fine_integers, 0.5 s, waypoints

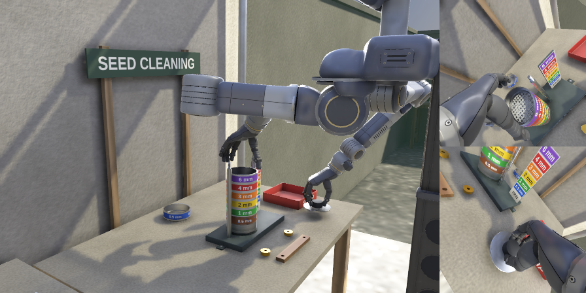R 299 -315 51, 0 0 -100, 91 41 0, 32, tips 15 24 124, 21 71 126, 4 71 125, -13 66 122, -27 67 109. L 451 -19 249, 0 0 -100, -96 27 0, 96, tips 15 19 120, 21 -112 120, 4 -113 122, -12 -113 118, -28 -111 98. Base. Camera -150 999 561, 55 -81 -21, -83 -56 0
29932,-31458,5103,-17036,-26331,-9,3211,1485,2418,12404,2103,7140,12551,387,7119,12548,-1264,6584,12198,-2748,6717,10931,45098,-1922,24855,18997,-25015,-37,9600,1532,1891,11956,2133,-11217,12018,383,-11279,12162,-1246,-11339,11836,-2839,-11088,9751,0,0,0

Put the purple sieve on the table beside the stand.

29905,-31526,2730,-17038,-26333,-17,1733,1899,5927,10989,1998,4858,11862,425,5769,12097,-1263,6334,12198,-2748,6517,10931,45035,-1871,21322,18997,-25014,-33,9600,1532,1341,12256,2133,-10917,12218,383,-10829,12462,-1246,-10739,12136,-2839,-10638,10100,54,25,-2
